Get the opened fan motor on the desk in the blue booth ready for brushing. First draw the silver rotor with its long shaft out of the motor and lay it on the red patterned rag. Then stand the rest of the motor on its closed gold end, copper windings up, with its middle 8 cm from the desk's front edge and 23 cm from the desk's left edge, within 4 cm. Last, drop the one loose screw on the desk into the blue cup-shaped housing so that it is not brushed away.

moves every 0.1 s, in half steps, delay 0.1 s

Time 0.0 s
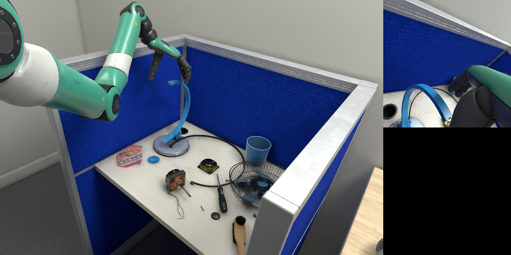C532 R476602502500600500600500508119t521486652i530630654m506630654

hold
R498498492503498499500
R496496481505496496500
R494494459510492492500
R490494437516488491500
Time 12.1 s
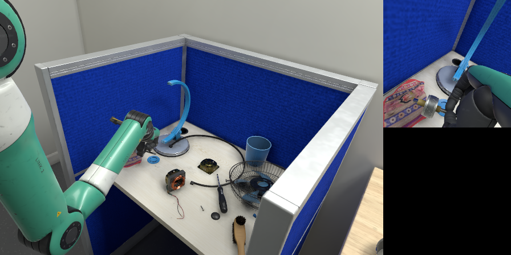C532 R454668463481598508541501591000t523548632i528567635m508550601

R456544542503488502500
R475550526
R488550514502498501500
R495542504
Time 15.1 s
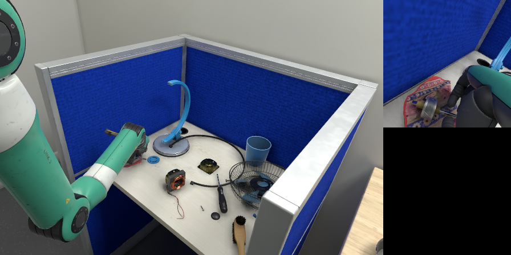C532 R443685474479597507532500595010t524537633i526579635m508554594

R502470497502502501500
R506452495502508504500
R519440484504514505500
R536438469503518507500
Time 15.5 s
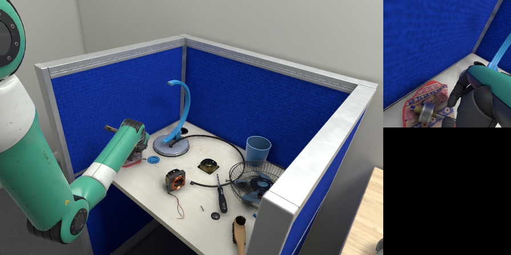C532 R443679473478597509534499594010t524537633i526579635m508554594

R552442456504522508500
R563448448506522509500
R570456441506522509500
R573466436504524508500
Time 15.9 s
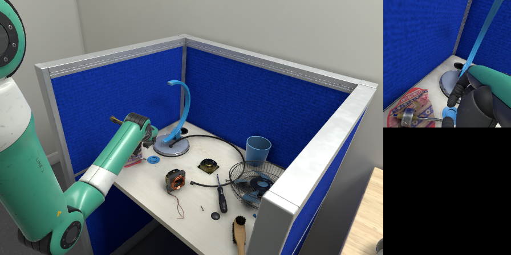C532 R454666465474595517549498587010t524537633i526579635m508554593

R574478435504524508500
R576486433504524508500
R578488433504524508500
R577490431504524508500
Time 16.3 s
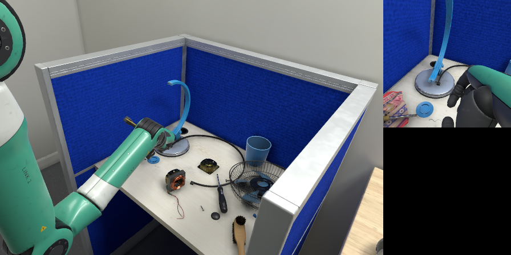C532 R470660451472592526564498577010t524537633i526579635m508554593

R577492431505522506500
R573492434505522506500
R562492446504520505500
R542496464501514503500
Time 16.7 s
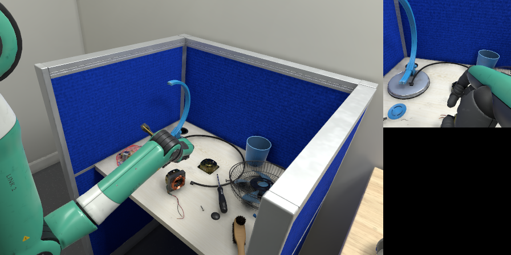C532 R487657437471589535576499565010t524537633i526579635m508554593

R524498480499508502500
R510500492
hold
R500500500
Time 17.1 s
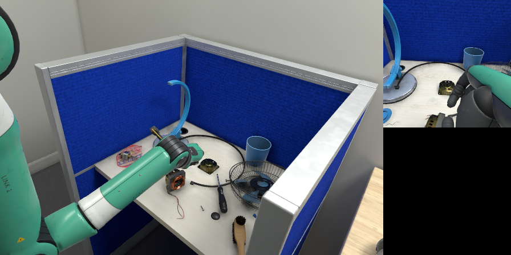C532 R493656432472588538580500560010t524537633i526579635m508554593

hold
Rt501499501i500502502
Rt501492510i498512512m500502513
Rt501475519i500530519m498513537
Rt498459518i501540515m497548556
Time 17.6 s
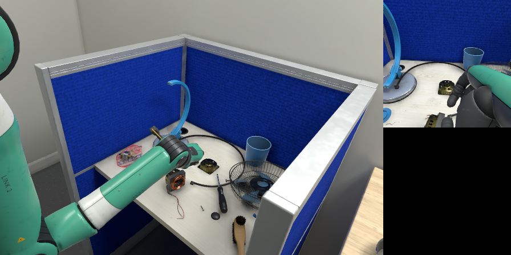C532 R493656432472588538580500560014t524534636i525583640m508554597

Rt498463509i505534505m498571544
Rt498476500i505516500m500561521
Rt499489497i503507498m501528501
Rm500510499
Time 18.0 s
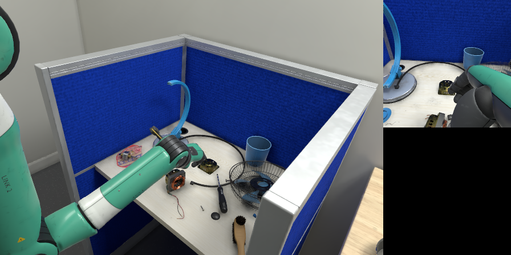C532 R493657432472588538580500560112t523491653i529627654m506620655

Rt499498499
hold
hold
hold
hold
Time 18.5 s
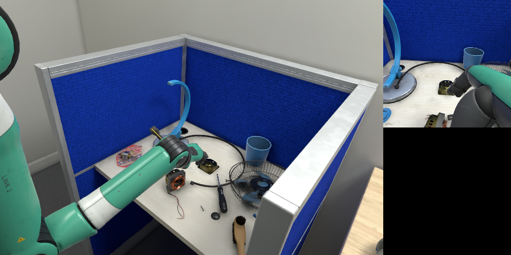C532 R493656432472588538580500560119t521487652i529625655m506630654

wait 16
R499508502t500507501i500502499m500498500
R497518505t500513501i500496499m500492500
R492530509t500515501i500492499m500487500
R489540512t500507500m500487500
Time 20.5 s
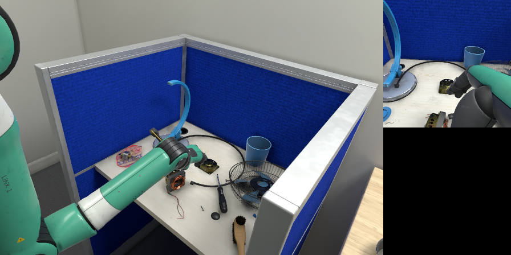C532 R492659432472588538580500560106t522496653i529621656m506625654

R491546513t500503500i500502499m500499500
R491548513500498500500t500513501i500495501m500496500
R492546512t500502500i500496500
R494540508t500507500i500495500m500497500
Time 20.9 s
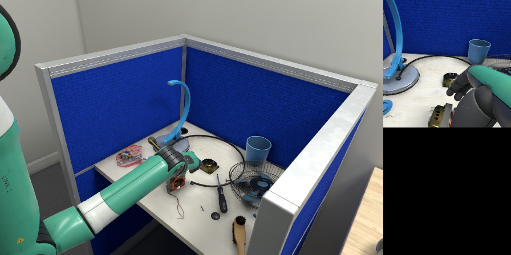C532 R490669435471588537580500561088t522507654i529615655m506616654

R497534505t500495500m500497501
R499528502m500498500
R500520500
R500512500
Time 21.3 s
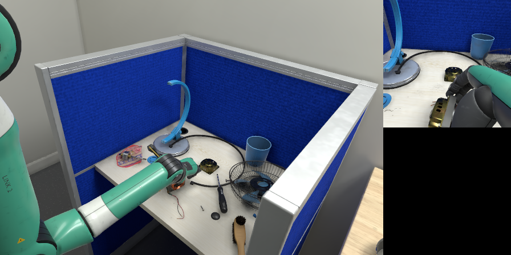C532 R490677436471588537580500561088t521504654i529613655m506613655

R498506499
hold
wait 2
Rt500501500i501498500m500497500
Rt500503500i501495500m500495500
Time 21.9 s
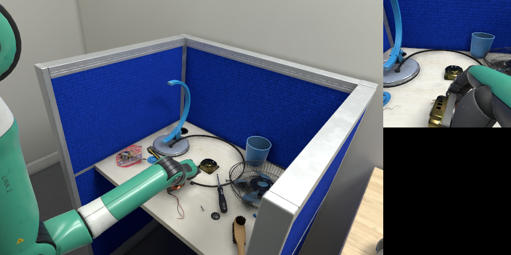C532 R489678436472588537580500560088t521504654i529612655m506612654

Rm500495500
Rt500503500i500495500m500495500
Rt500503500i500495500m500495500
Rt500503500i500495500m500495500
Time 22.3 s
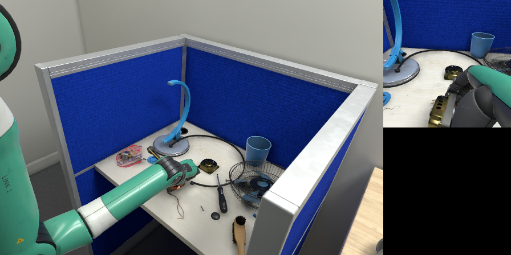C532 R489678436472588537580500560079t522507654i530606655m506606654

Rt500503500i500495500m500495500
Rt500504500i500495500m500500501
Ri500495500m500501500
R500500500t500504500i500495500
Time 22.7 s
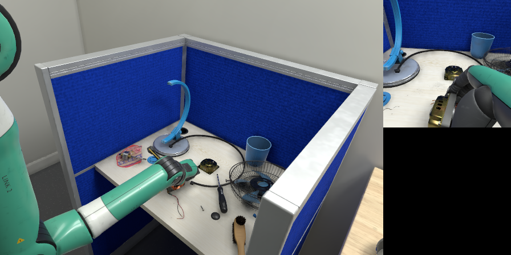C532 R490678436472588537580500560071t522511654i530601655m506603655

Rt500504500i499500500
Rt500499500i500501500
Rt500513499i500491499m500495499
Rt501527496i500480497m500490498
R500498500t503539492i499473495m500486498
R500490500
R500480500t503539492i499472495m500485498
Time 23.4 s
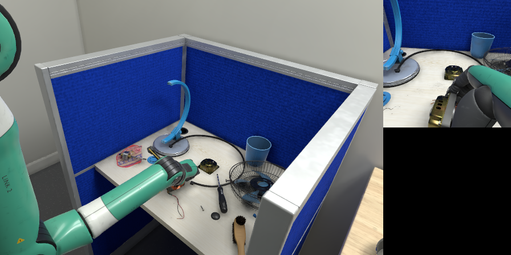C532 R489678436472588537580500560065t521515653i530598654m506602654

R496470502497498493500i500472494
R489468502495494487500
R482470505490490479500
R475478507487486474500
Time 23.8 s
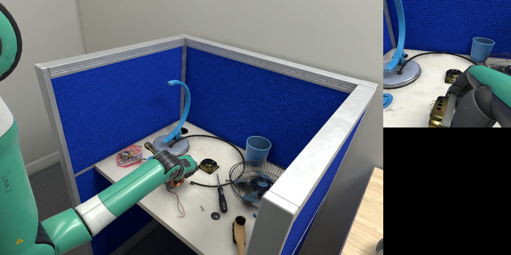C532 R488673436475590535578498562064t521515653i530597654m505601655

R471482507486486471500
R472486505486486471500
R471486507486484471500
R471488507486484471500
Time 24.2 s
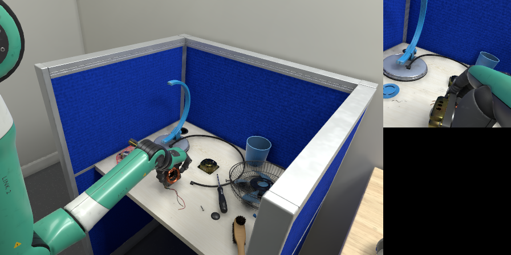C532 R483670437493597523570488570064t521515653i530597654m505601655

R469488506486484471500
R471488507484484470500
R471488507484486470500
R469488506486486471500
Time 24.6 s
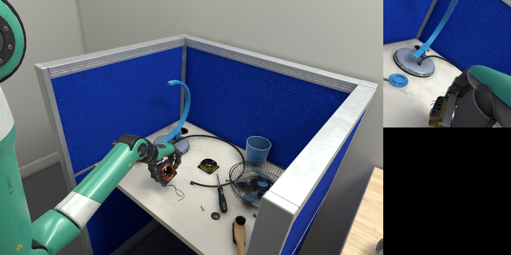C532 R478668438514598512557482580064t521514653i530597654m505601655

R469492506486484471500
R469496506486484471500
R471500504486484471500
R471504504484486470500
